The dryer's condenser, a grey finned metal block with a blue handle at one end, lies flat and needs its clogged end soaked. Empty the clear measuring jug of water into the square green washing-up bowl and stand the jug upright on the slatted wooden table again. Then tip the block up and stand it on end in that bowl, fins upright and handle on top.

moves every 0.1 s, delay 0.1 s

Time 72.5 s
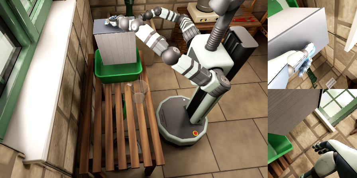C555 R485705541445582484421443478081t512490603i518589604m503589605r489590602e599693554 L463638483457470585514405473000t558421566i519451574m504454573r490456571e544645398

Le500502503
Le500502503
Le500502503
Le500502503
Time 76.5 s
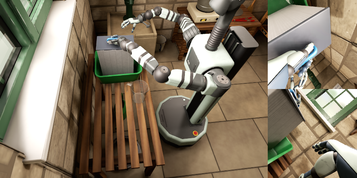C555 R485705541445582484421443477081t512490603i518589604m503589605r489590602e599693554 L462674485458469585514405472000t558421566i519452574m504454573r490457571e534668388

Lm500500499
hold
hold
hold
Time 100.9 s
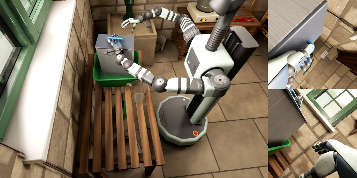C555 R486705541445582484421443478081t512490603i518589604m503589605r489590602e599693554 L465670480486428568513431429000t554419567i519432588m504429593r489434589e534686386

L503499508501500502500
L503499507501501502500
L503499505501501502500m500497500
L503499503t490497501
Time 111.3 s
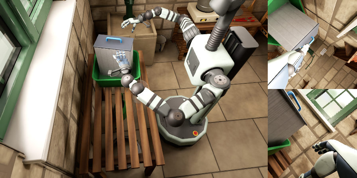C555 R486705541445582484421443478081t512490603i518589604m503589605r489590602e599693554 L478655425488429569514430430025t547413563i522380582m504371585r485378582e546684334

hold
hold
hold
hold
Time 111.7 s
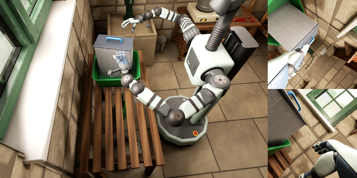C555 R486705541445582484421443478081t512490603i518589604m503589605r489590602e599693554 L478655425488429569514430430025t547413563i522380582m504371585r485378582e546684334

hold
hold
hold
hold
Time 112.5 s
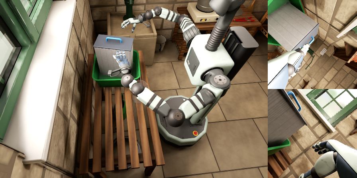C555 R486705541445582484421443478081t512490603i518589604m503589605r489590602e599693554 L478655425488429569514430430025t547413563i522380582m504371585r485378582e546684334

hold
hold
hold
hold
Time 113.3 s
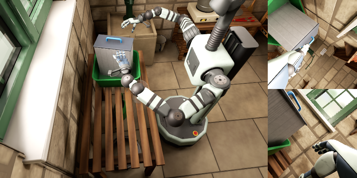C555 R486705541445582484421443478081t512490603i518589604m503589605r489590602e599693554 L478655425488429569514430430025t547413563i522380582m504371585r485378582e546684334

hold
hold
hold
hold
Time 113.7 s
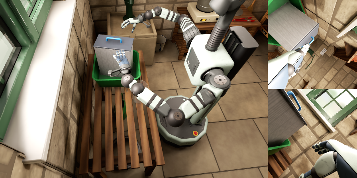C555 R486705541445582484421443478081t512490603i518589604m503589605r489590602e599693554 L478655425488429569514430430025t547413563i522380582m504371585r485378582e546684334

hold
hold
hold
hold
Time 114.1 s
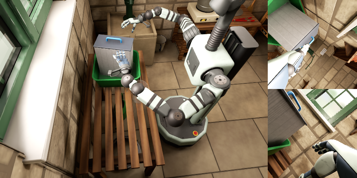C555 R486705541445582484421443478081t512490603i518589604m503589605r489590602e599693554 L478655425488429569514430430025t547413563i522380582m504371585r485378582e546684334

hold
hold
hold
hold
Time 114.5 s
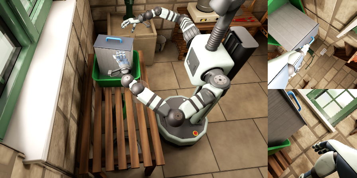C555 R486705541445582484421443478081t512490603i518589604m503589605r489590602e599693554 L478655425488429569514430430025t547413563i522380582m504371585r485378582e546684334

hold
hold
hold
L497511494495499499500
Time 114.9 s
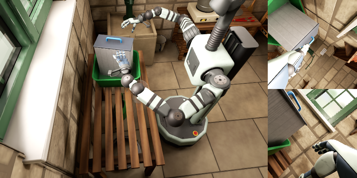C555 R486705541445582484421443478081t512490603i518589604m503589605r489590602e599693554 L478655425488429569514430430025t547413563i522380582m504371585r485378582e546684334

L493523488490499498500
L489532483487498497500
L487539481484498496500
L486542482483498495500
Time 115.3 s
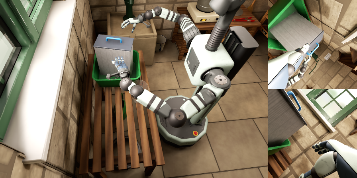C555 R486705541445582484421443478081t512490603i518589604m503589605r489590602e599693554 L474664421484438577513421440025t547413563i522380582m504371585r485378582e547681332

L486542486483498495500
L489543495485499496500
L491545504487500497500
L491546509487500498500
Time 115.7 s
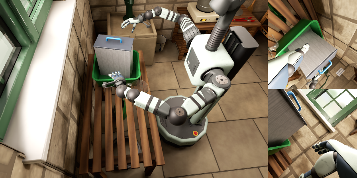C555 R486705541445582484421443478081t512490603i518589604m503589605r489590602e599693554 L468683416479460589508408461025t547413563i522380582m504371585r485378582e546676333

L491547510487499497500
L492546510488499497500
L493544511490500498500
L495537514493500498500
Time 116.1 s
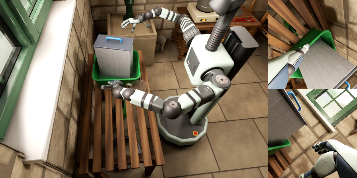C555 R486705541445582484421443478081t512490603i518589604m503589605r489590602e599693554 L463704420477478595504402479025t547413563i522380582m504371585r485378582e541676342

L496530517
L497524518499500500500
L499520518
L500512515
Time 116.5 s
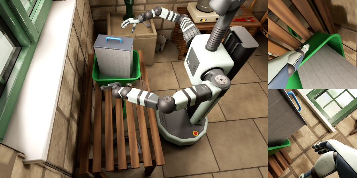C555 R486705541445582484421443478081t512490603i518589604m503589605r489590602e599693554 L461718427477485596502401485025t547413563i522380582m504371585r485378582e537681351

L501506511
L501501509
L501500509
L501500510
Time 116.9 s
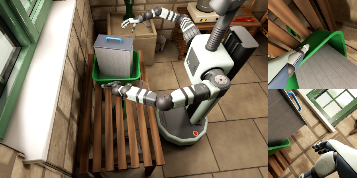C555 R486705541445582484421443478081t512490603i518589604m503589605r489590602e599693554 L461721433477485596503401485025t547413563i522380582m504371585r485378582e536683355

L501500511
L501501513
L502501514
R500501500 L502501515r499502502
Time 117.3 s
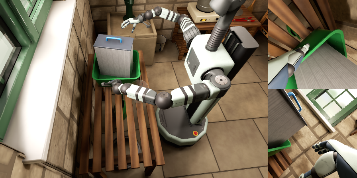C555 R486704540445582484421443477081t512490603i518589604m503589605r489590602e598693554 L460721436477487596503401487026t547413563i522380582m504369584r486377580e535683358

L502501514m499502502
L502501513r499503503
L502500510m499503503
L502497500m499503504r498503503
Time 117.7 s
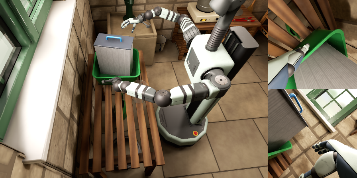C555 R485705541445582484421443478081t512490603i518589604m503589605r489590602e598693554 L460722440477487596502401487026t547413563i522380582m504370584r486377580e535683361

R502500500 L503494490m498503504
R502500500 L503491479m498503504r498503504
L502490471m500501500r500499500
L502490468m501499499
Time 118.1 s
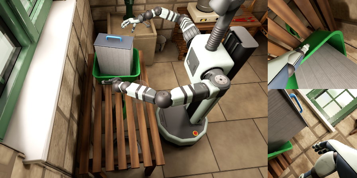C555 R486705541445582484421443478081t512490603i518589604m503589605r489590602e599693554 L461719437477486596502401486024t547413563i522380582m503373587r484380583e535682357

L503488469m501498498r501499498
L506479470r501499499
L509469470
L510463470
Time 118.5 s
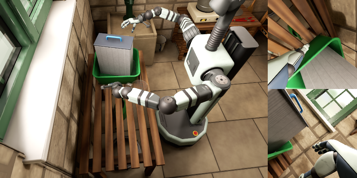C555 R485705541445582484421443477081t512490603i518589604m503589605r489590602e599693554 L462713423477485596503401485025t547413563i522380582m504371586r485379582e539678346

L511461471
L511460472r500499499e514481480
L511459471e514482482
L511459471
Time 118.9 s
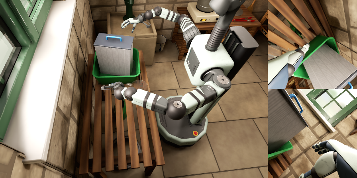C555 R486705541445582484421443478081t512490603i518589604m503589605r489590602e599693554 L467696410477485596502401485025t547413563i522380582m504371586r485378582e545669336

L511461472
L510467477
L508475482
L504487490
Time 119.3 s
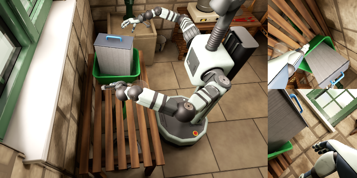C555 R486705541445582484421443478081t512490603i518589604m503589605r489590602e599693554 L471679399477485596502401485025t547413563i522380582m504371586r485377581e551660330

hold
L500500500
hold
hold
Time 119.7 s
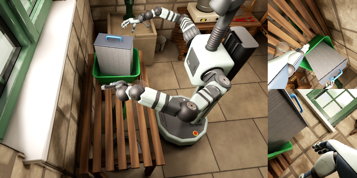C555 R485705541445582484421443478081t512490603i518589604m503589605r489590602e599693554 L472675396477485596502401485025t547413563i522380582m504371586r485377581e553659329

hold
hold
hold
hold
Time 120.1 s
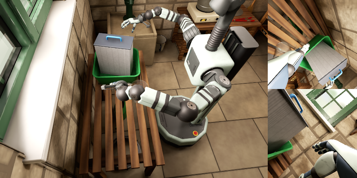C555 R486705541445582484421443478081t512490603i518589604m503589605r489590602e599693554 L472675396477485596502401485025t547413563i522380582m504371586r485377581e553658329

hold
hold
hold
hold
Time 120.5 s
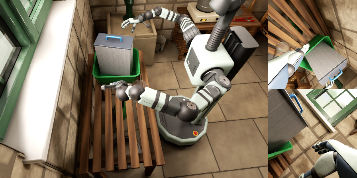C555 R486705541445582484421443478081t512490603i518589604m503589605r489590602e599693554 L472675396477485596502401485025t547413563i522380582m504371586r485377581e553659329

hold
hold
hold
hold
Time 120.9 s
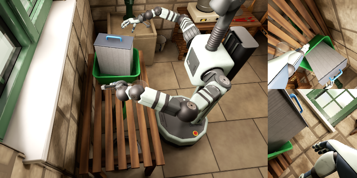C555 R486705541445582484421443478081t512490603i518589604m503589605r489590602e599693554 L472675396477485596502401485025t547413563i522380582m504371586r485377581e552659329

hold
hold
hold
hold
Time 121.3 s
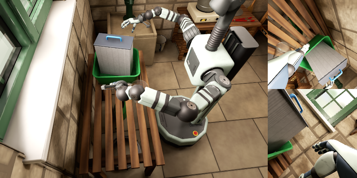C555 R486705541445582484421443478081t512490603i518589604m503589605r489590602e599693554 L472675396477485596502401485025t547413563i522380582m504371586r485377581e553659329

hold
hold
hold
hold
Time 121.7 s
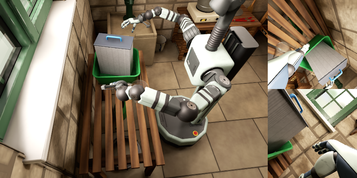C555 R486705541445582484421443478081t512490603i518589604m503589605r489590602e599693554 L472675396477485596502401485025t547413563i522380582m504371586r485377581e553659329

hold
hold
hold
hold
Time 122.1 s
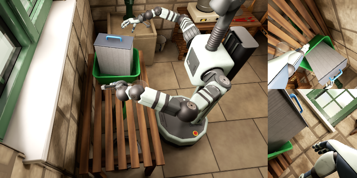C555 R486705541445582484421443478081t512490603i518589604m503589605r489590602e599693554 L472675396477485596502401485025t547413563i522380582m504371586r485377581e553659329

hold
hold
hold
hold
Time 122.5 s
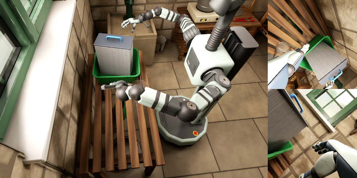C555 R486705541445582484421443478081t512490603i518589604m503589605r489590602e599693554 L472675396477485596502401485025t547413563i522380582m504371586r485377581e553659329

hold
hold
hold
hold
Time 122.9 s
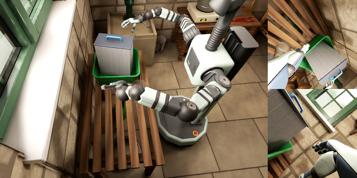C555 R486705541445582484421443478081t512490603i518589604m503589605r489590602e599693554 L472675396477485596502401485025t547413563i522380582m504371586r485377581e553659329

hold
hold
hold
hold
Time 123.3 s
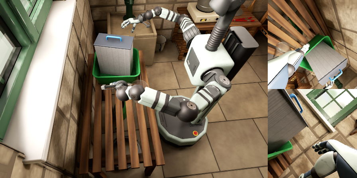C555 R486705541445582484421443478081t512490603i518589604m503589605r489590602e599693554 L472675396477485596502401485025t547413563i522380582m504371586r485377581e553659329

hold
hold
hold
hold
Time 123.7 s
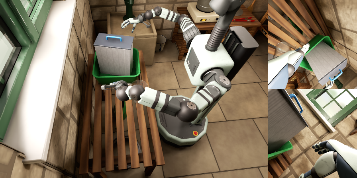C555 R486705541445582484421443478081t512490603i518589604m503589605r489590602e599693554 L472675396477485596502401485025t547413563i522380582m504371586r485377581e553659329

done
